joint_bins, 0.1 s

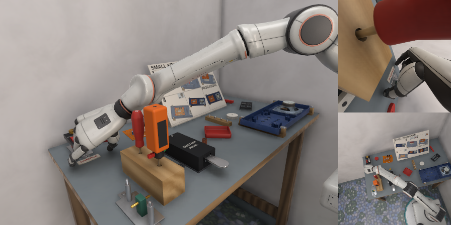R joints -44 50 64 28 19 -98, 690 624 24, 64 6 -77, -10 99 -1, 72, tips 22 3 177, 21 131 178, 9 62 106, -14 57 94, -30 55 85. Torso joints 441. Camera 55 762 364, 77 -55 -33, -59 -80 -4

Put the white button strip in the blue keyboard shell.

129 125 126 120 135 134 135 128 128 128 128 128 128 128 128 128 128 128 128 128 128 128 128
